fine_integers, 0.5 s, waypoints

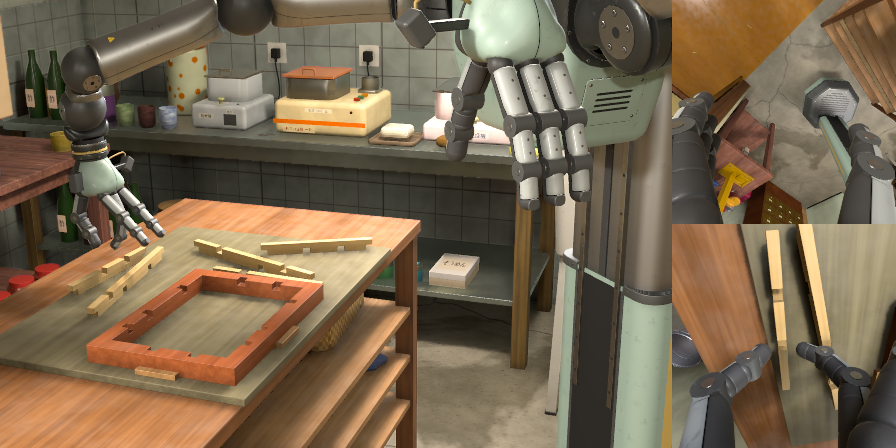R 634 -471 83, -5 5 -100, -67 74 7, 24, tips 0 -22 145, 23 103 129, 0 20 146, -23 103 129. L 452 510 424, 0 0 -100, 0 -100 0, 126, tips 0 76 145, 23 -74 147, 0 -74 147, -23 -74 147. Base. Camera 874 1174 628, -36 -88 -31, -92 39 -2
63402,-47129,8291,11244,-28970,-1021,2409,0,-2206,14512,2303,10270,12908,0,1973,14627,-2303,10270,12907,45248,50955,42421,31408,-9,-30,12610,0,7573,14487,2303,-7407,14654,0,-7407,14654,-2303,-7407,14654,0,0,0

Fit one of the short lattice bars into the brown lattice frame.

63222,-47421,3577,11260,-29024,-1030,2433,0,-2197,14519,2303,10304,12927,0,2008,14638,-2303,10305,12926,45259,50943,42416,31393,-8,-34,12610,0,7572,14487,2303,-7407,14654,0,-7407,14654,-2303,-7407,14654,-5,-2,3
